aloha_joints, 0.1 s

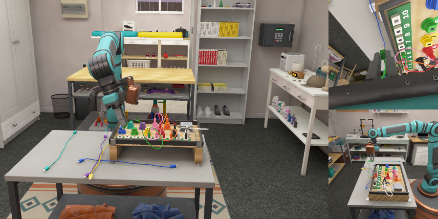R joints -29 9 90 20 77 -81, 638 413 170, -10 34 -94, -96 -28 0, 12. Camera 1610 1023 568, -87 -39 -29, -42 91 2
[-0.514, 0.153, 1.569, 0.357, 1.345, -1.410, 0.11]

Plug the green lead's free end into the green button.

[-0.474, 0.106, 1.664, 0.733, 1.309, -1.580, 0.00]
